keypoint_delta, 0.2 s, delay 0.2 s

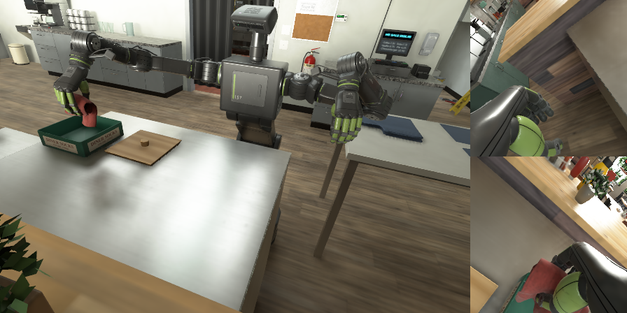R -488 333 772, 0 100 1, -28 1 -96, 17, tips 15 26 125, 21 58 126, 4 58 125, -13 53 122, -28 53 110. L 335 327 691, 1 100 0, 17 0 98, 36, tips 15 -21 125, 21 -73 125, 4 -72 125, -12 -73 121, -28 -75 109. Base. Camera 491, 4 52 85, 100 -7 0

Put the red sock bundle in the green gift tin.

R502499499496501485504501514t501506499i500497499m500499499r500499499l500500500 L502501499498500496500500505t500500500i500499500m500500500r500500500l500500500 B496460469
